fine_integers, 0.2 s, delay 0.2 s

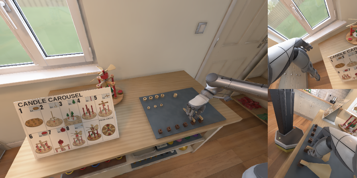R 434 -435 833, -26 3 -96, -8 100 5, 7, tips 16 34 135, 17 66 136, 7 47 80, -11 43 71. L 455 480 1227, 0 -1 -100, -97 -26 0, 104, tips 9 10 133, 25 -112 135, 6 -113 135, -11 -113 131. Base. Camera 137 -14 1386, 74 -12 -66, -16 -99 0
43353,-43518,83287,1287,-28717,-605,681,1575,3372,13453,1669,6648,13606,659,4699,8044,-1063,4300,7082,45507,48013,122712,24907,-19086,74,10370,876,999,13307,2488,-11245,13485,649,-11258,13531,-1132,-11318,13131,0,0,0

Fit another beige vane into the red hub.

43356,-43478,82969,1288,-28732,-587,681,1606,3364,13453,1656,6689,13610,674,4691,7990,-1064,4352,7049,45484,48026,122716,24898,-19077,84,10370,876,999,13307,2488,-11245,13485,649,-11258,13531,-1132,-11318,13131,-3,-1,1
